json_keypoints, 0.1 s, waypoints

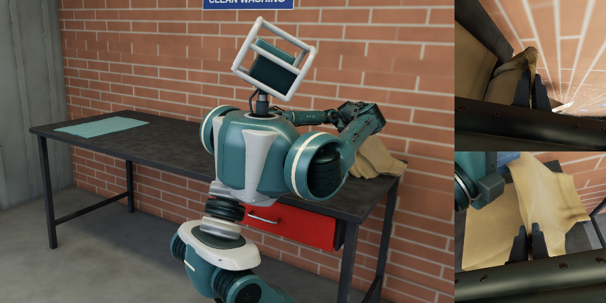R 675 139 959, 71 24 -66, 36 -93 5, 8. L 831 212 960, 89 -30 -33, 19 -41 89, 6. Base. Camera -711 -884 1377, 55 78 -29, 82 -57 3
{"right": {"points": [589.8, 110.3, 1038.2, 670.2, 151.8, 958.1, 680.2, 126.0, 959.6]}, "left": {"points": [723.5, 248.3, 999.8, 833.2, 206.5, 971.7, 828.1, 217.3, 948.1]}, "base": [0.0, 0.0, 0.000]}

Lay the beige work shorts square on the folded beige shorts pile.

{"right": {"points": [588.9, 112.1, 1038.5, 669.6, 152.1, 958.1, 678.8, 128.2, 959.5]}, "left": {"points": [722.9, 249.5, 999.4, 832.7, 208.1, 971.5, 828.1, 218.5, 949.0]}, "base": [-9.2, 21.4, 0.000]}
